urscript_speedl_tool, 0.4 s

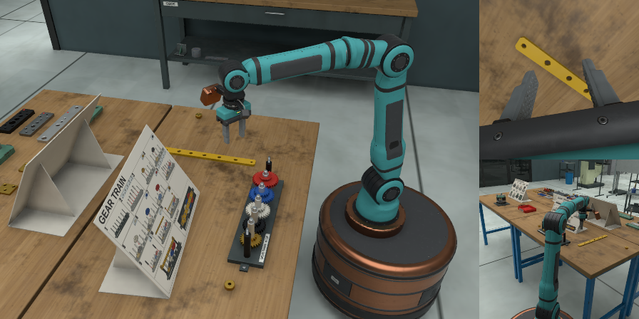R -18 820 1224, 1 100 -1, -78 0 -62, 54. Base. Camera 1818, 0 60 80, 100 0 0

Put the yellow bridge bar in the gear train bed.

speedl(in_tool([-0.205, 0.022, 0.123, 0.01, 0.00, -1.14]), a=5)
rq_move(129)
set_base([0.000, 0.000, 0.000])
